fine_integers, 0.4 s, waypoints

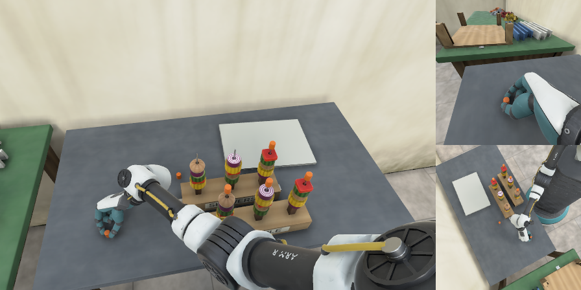R 547 -114 18, -18 52 -84, 94 33 0, 3, tips 15 34 124, 16 60 125, 7 44 68, -9 40 60, -21 40 54. Base. Camera 120 -40 791, 39 -52 -76, -77 -63 4
54688,-11378,1779,-15169,-21486,-4559,329,1538,3382,12391,1610,6013,12502,664,4408,6768,-943,3989,6004,-2081,3963,5428,0,0,0

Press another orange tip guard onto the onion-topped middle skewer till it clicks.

54333,-12122,5516,-15124,-21490,-4492,0,1640,3878,12290,1613,5517,12402,664,4407,6476,-1043,4092,5777,-2077,4010,5234,-9,-18,0
